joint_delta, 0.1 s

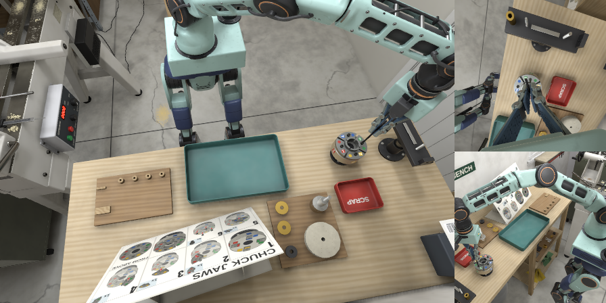R joints -32 56 38 56 -32 77 -58, 460 482 177, 0 -1 -100, 86 51 0, 4. Torso joints 415. Base. Camera 740 10 809, -41 5 -91, 16 99 -2

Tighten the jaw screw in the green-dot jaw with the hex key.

R506505514504485498402496
